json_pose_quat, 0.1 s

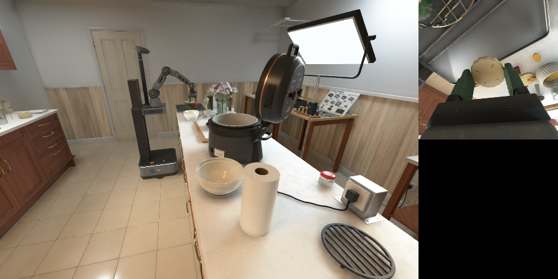R 518 -134 121, 0 -1 -100, 92 -40 1, 60. Base. Camera 204 -2320 545, 21 89 -40, 97 -24 -1
{"arm": {"position": [0.518, -0.134, 0.121], "rotation": [0.004, 0.837, 0.546, -0.001], "gripper": 0.060}, "base": [0.000, 0.000, 0.000]}

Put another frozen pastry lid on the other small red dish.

{"arm": {"position": [0.529, -0.085, 0.137], "rotation": [-0.001, 0.846, 0.534, 0.002], "gripper": 0.058}}
